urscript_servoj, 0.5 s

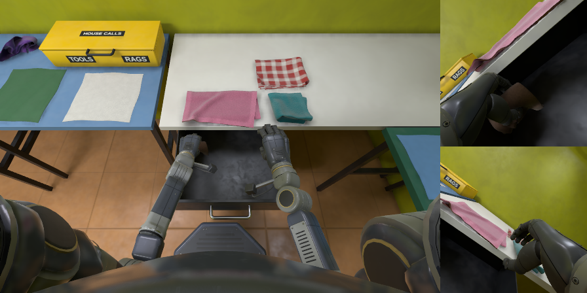R joints -6 -30 -2 108 40 1 -41, 430 -143 854, 66 9 -74, 74 10 67, 45, tips 15 17 125, 21 77 126, 4 77 126, -12 77 122, -27 79 109. L joints 45 -7 -55 74 -30 -13 26, 494 96 687, 36 -4 -93, -93 10 -36, 23, tips 16 -27 124, 21 -65 125, 4 -65 126, -13 -60 122, -27 -61 109. Torso joints 602. Base. Head 0 62. Camera 96 0 1444, 47 0 -88, 0 -100 0
servoj([-0.1119, -0.5187, -0.0310, 1.8913, 0.6974, 0.0112, -0.7142]) # right
rq_move(137) # right
set_thumb([0.015, 0.017, 0.125]) # right
set_index([0.021, 0.077, 0.126]) # right
set_middle([0.004, 0.077, 0.126]) # right
set_ring([-0.012, 0.077, 0.122]) # right
set_little([-0.027, 0.079, 0.109]) # right
servoj([0.7929, -0.1288, -0.9635, 1.2859, -0.5243, -0.2210, 0.4554]) # left
rq_move(193) # left
set_thumb([0.016, -0.027, 0.124]) # left
set_index([0.021, -0.065, 0.125]) # left
set_middle([0.004, -0.065, 0.126]) # left
set_ring([-0.013, -0.060, 0.122]) # left
set_little([-0.027, -0.061, 0.109]) # left
set_torso([0.602])
set_base([0.000, 0.000, 0.0000])
set_head([-0.0013, 1.0826])

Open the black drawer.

servoj([-0.1129, -0.5186, -0.0303, 1.8913, 0.6980, 0.0114, -0.7140]) # right
servoj([0.8809, -0.1327, -1.0316, 1.2255, -0.6210, -0.1681, 0.5383]) # left
rq_move(199) # left
set_thumb([0.015, -0.028, 0.124]) # left
set_index([0.021, -0.064, 0.125]) # left
set_ring([-0.012, -0.059, 0.122]) # left
set_base([0.000, 0.000, 0.0001])
set_head([-0.0014, 1.0811])
